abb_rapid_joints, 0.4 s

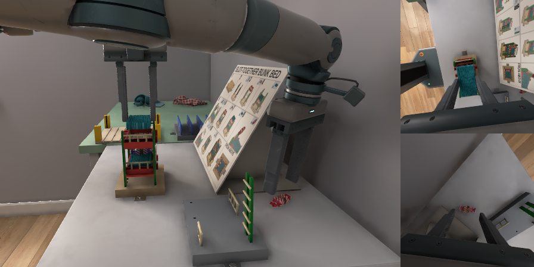R joints 83 14 -92 49 -82 83 87, 762 -116 849, -10 14 -98, -80 -60 0, 72. L joints 94 22 -91 118 93 -89 6, 481 32 961, 0 0 -100, 100 0 0, 49. Torso joints 687. Base. Camera 527 -668 1085, 13 96 -23, 99 -13 0
T_ROB_R: MoveAbsJ [83.3,14.4,-92.2,48.7,-82.4,83.0,86.5], vmax, fine, tool0;
T_ROB_R: g_MoveTo 72.2;
T_ROB_L: MoveAbsJ [93.7,21.9,-91.1,118.0,93.1,-88.9,6.2], vmax, fine, tool0;
T_ROB_L: g_MoveTo 49.4;
Set_torso [687.5];
Set_base [0.0,0.0,0.0];

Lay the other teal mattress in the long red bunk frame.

T_ROB_R: MoveAbsJ [83.3,14.5,-92.2,48.8,-82.4,83.0,86.6], vmax, fine, tool0;
T_ROB_L: MoveAbsJ [92.4,21.9,-91.9,118.3,91.2,-88.2,6.1], vmax, fine, tool0;
T_ROB_L: g_MoveTo 46.9;
Set_base [0.1,0.0,0.0];
